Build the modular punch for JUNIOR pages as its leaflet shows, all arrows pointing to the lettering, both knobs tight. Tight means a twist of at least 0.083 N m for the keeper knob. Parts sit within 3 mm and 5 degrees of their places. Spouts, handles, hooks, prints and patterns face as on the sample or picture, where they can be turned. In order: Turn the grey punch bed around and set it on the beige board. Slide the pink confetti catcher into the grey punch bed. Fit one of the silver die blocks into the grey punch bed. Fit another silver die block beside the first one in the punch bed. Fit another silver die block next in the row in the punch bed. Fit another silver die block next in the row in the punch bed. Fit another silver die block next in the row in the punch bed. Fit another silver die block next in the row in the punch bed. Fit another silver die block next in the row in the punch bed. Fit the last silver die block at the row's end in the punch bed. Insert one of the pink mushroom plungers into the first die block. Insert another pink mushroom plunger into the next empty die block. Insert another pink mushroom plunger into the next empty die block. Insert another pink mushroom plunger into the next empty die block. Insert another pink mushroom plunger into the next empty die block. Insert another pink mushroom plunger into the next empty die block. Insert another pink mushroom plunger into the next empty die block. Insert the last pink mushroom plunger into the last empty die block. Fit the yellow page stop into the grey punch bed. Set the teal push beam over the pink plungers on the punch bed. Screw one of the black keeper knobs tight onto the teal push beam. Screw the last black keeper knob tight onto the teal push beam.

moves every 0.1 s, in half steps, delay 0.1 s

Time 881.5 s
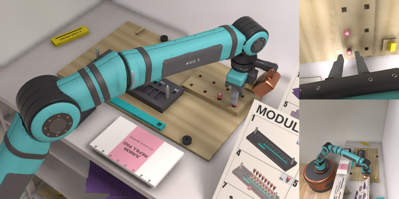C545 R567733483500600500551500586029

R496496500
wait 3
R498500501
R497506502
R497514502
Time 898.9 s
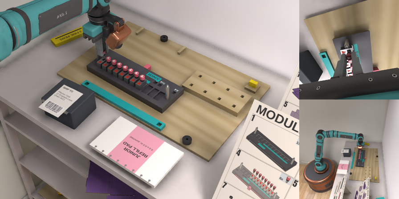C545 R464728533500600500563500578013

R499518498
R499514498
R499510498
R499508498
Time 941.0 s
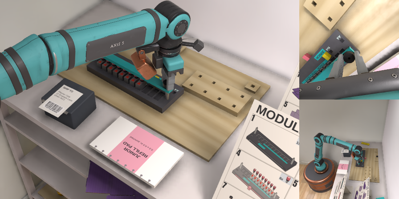C545 R516725491499600500534500406027

R498496499500508500500
R498496499500546500500
R498496499500590500500
R498496499501622498500
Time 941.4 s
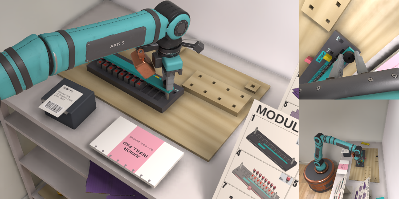C545 R516725491500600500519500402027

R498496500500632500500
R498496500500634500500
R498496501500634500500
R497496499499634498500
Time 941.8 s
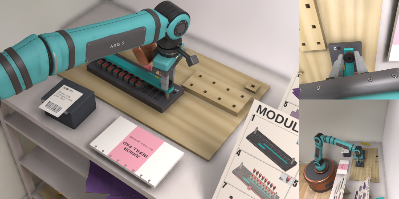C545 R516725491499600500451500413027

R497496500500634500500
R498496499500634500500
R498496499500634500500
R498496500500634500500
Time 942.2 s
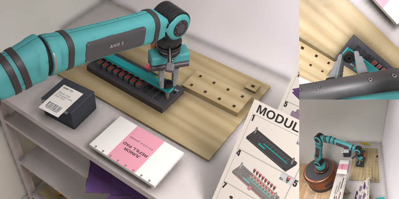C545 R516725491500600500403500478027

R498496500500634500500
R498496500500634500500
R498496501500634500500
R498496501500634500500
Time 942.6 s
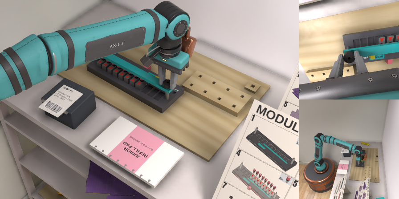C545 R516725491500600500418500557027

R499496499500634500500
R498496499500634500500
R498496499500634500500
R498496500500634500500
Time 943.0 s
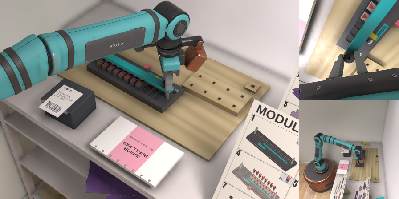C545 R516725491500600500487500599027

R498496500500634500500
R498496501500634500500
R499496498500634500500
R499496498500634500500
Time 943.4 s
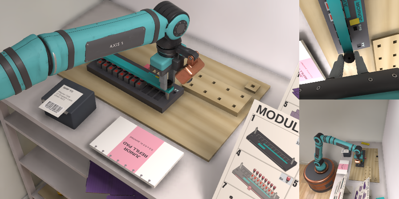C545 R516725491500600500565500576027

R498496499500634500500
R498496499500634500500
R498496500500626500500
R498496500500588500500
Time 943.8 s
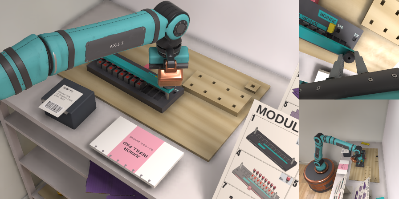C545 R516725491500600500600500493027

R498496498500544500500
hold
hold
hold
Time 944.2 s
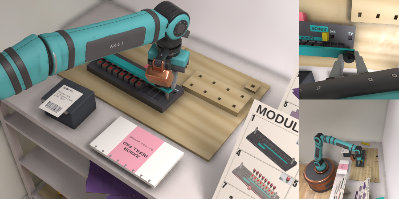C545 R516725491500600500593500464027

R497496499500494500508
R497496499500482500500
R497496499500450500500
R498498501500414500500
R498498500500386500500
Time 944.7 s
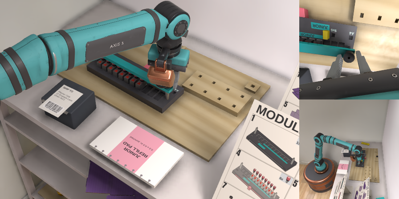C545 R516725491500600500597500476035

R498498500500372500500
R498496500500368500500
R498496499501366498500
R498498499501366498500
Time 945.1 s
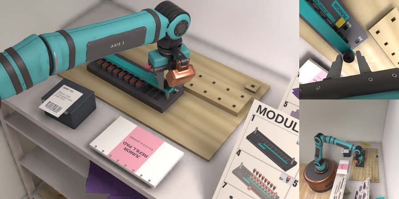C545 R516725491499600500588501548035

R496498499501366498500
R497498500500366500500
R497496499500366500500
R498496499500366500500
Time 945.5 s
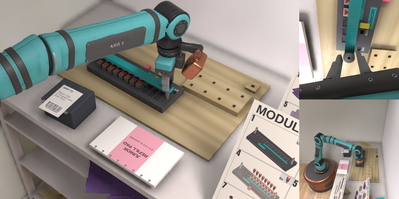C545 R516725491500600500533500594035

R498496500500366500500
R498496500500366500500
R498498499500366500500
R497498498502366501500
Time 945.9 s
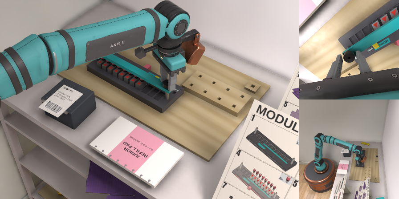C545 R516725491500600499443500582035

R496498498503366500500
R497496499502366499500
R498496501500366500500
R498496500500366500500
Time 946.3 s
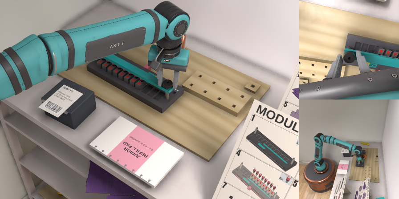C545 R516725491500600500401500513035

R498498500500366500500
R498498499500366500500
R496496498500366500500
R497496500500366500500
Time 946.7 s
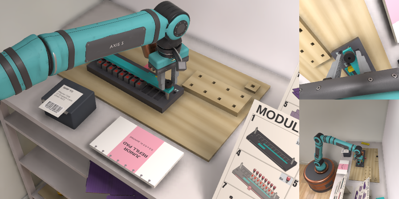C545 R516725491500600500424500436035

R497496500500368500500
R497498499500366500500
R498498499500374500500
R498498500500412500500
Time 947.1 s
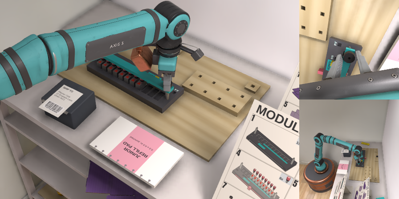C545 R516725491500600500486500401035

hold
hold
R496496499498498499497
hold
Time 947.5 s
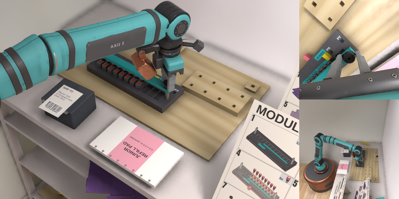C545 R516725491499600500534500406035

R498496499500500500497
R498498499500500500497
R498498499500500500497
R496498499501500498497
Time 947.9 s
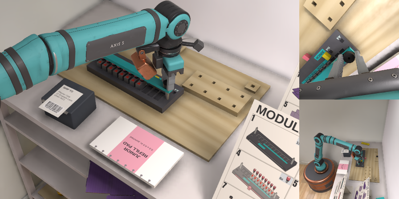C545 R516725491500600500534500406029

R496498499501500498497
hold
R496498499500508500500
R496498499500546500500
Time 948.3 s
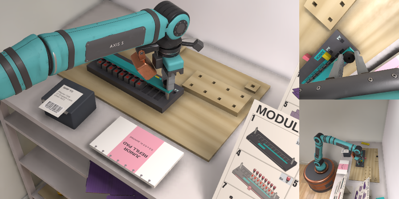C545 R516725491500600500535500406028

R498498499500590500497
R498498499500622500500
R498498500500634500500
R498498500500634500500
